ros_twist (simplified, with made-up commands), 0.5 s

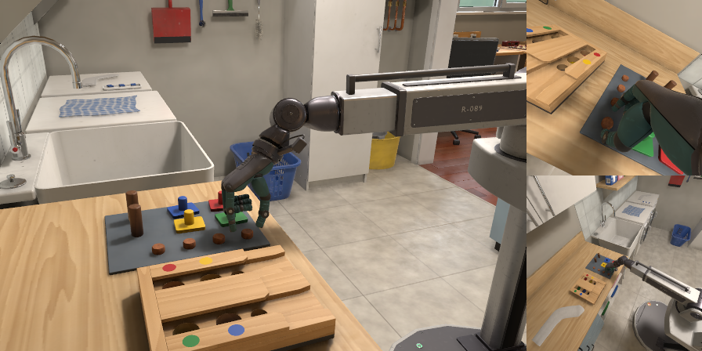R 723 28 915, -3 26 -97, 99 11 0, 21, tips 15 20 122, 15 75 123, 6 36 87, -9 32 79, -18 32 71. Base. Camera 874 807 1339, -21 -90 -38, -97 23 0

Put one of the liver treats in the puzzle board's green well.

twist: {linear: {x: -0.001, y: 0.000, z: -0.022}, angular: {x: 0.00, y: 0.00, z: 0.00}}
gripper: {position: 0.020}
thumb: {thumb_x: 0.000, thumb_y: 0.004, thumb_z: -0.001}
index: {index_x: 0.000, index_y: -0.003, index_z: 0.000}
middle: {middle_x: 0.000, middle_y: 0.000, middle_z: 0.000}
ring: {ring_x: 0.000, ring_y: 0.000, ring_z: 0.000}
little: {little_x: 0.000, little_y: 0.000, little_z: 0.000}
cmd_vel: {linear: {x: 0.000, y: 0.000}, angular: {z: 0.000}}
